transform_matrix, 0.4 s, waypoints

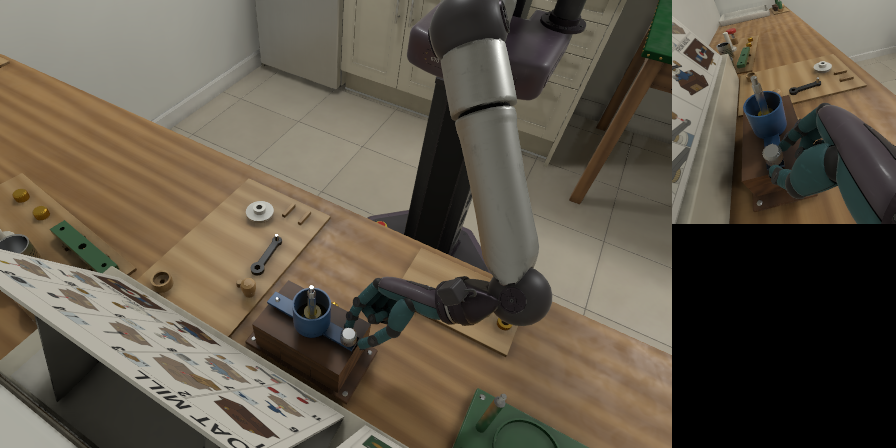R 682 107 103, 63 -33 -71, -46 -89 0, 9, tips 15 32 124, 15 68 127, 6 44 74, -10 40 66, -22 39 60. Base. Camera 1005 243 730, -58 -33 -74, -52 85 3
matrix: 0.628 -0.463 0.625 0.682 -0.325 -0.886 -0.330 0.107 0.707 0.004 -0.707 0.103; gripper: 0.009; thumb: 0.015 0.032 0.124; index: 0.015 0.068 0.127; middle: 0.006 0.044 0.074; ring: -0.010 0.040 0.066; little: -0.022 0.039 0.060
base: 0.000 0.000 0.000

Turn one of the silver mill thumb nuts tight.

matrix: 0.628 -0.464 0.625 0.690 -0.327 -0.886 -0.329 0.082 0.706 0.003 -0.708 0.104; gripper: 0.006; index: 0.015 0.062 0.125; ring: -0.010 0.040 0.067
base: 0.000 0.000 0.002
